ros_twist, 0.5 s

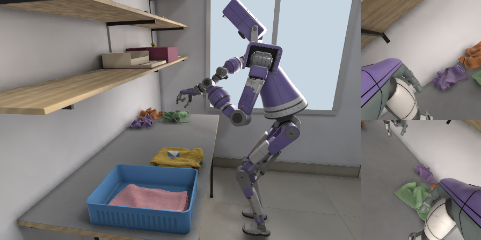R 402 -268 163, 11 8 -99, 81 57 14, 28, tips 15 17 124, 15 77 125, 6 44 74, -10 40 66. L 519 85 187, 42 1 -91, -91 -1 -42, 26, tips 15 -18 124, 15 -75 126, 6 -43 75, -10 -40 66. Base. Camera 141 1499 569, 25 -91 -32, -97 -26 -3

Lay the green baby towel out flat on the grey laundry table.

right_twist: {linear: {x: 0.000, y: 0.000, z: 0.000}, angular: {x: 0.00, y: 0.00, z: 0.00}}
right_gripper: {position: 0.027}
right_thumb: {thumb_x: 0.000, thumb_y: 0.000, thumb_z: 0.000}
right_index: {index_x: 0.000, index_y: 0.000, index_z: 0.000}
right_middle: {middle_x: 0.000, middle_y: 0.000, middle_z: 0.000}
right_ring: {ring_x: 0.000, ring_y: 0.000, ring_z: 0.000}
left_twist: {linear: {x: 0.000, y: 0.000, z: 0.000}, angular: {x: 0.00, y: 0.00, z: 0.00}}
left_gripper: {position: 0.026}
left_thumb: {thumb_x: 0.000, thumb_y: 0.000, thumb_z: 0.000}
left_index: {index_x: 0.000, index_y: 0.000, index_z: 0.000}
left_middle: {middle_x: 0.000, middle_y: 0.000, middle_z: 0.000}
left_ring: {ring_x: 0.000, ring_y: 0.000, ring_z: 0.000}
cmd_vel: {linear: {x: 0.007, y: -0.078}, angular: {z: -0.007}}
